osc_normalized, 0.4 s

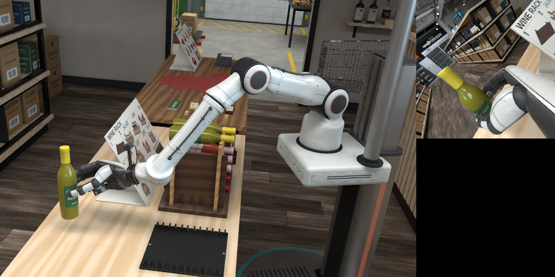R 948 112 153, 90 27 -34, 24 -96 -13, 50, tips 18 29 176, 34 100 178, 9 101 177, -14 58 83, -30 58 75. Base. Camera 796 1380 897, -20 -89 -41, -98 19 6

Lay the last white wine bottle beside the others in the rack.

[-0.275, -0.123, 0.231, 0.469, 0.030, -0.454, 0.49, 0.008, 0.003, 0.001, 0.000, 0.000, 0.000, 0.000, 0.000, 0.000, -0.005, 0.014, -0.016, -0.006, 0.011, -0.015, 0.000, 0.000, 0.000]
